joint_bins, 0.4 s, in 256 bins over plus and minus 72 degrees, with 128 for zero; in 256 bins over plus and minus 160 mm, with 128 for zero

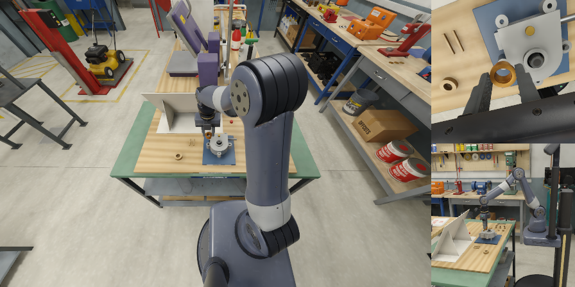R joints -24 34 86 0 61 25, 473 190 159, 0 0 -100, 0 -100 0, 35. Torso joints 539. Base. Head 0 54. Camera 14 154 714, 58 0 -81, 0 -100 0

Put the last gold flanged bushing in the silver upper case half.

137 124 140 128 121 118 1 128 128 128 128 128 128
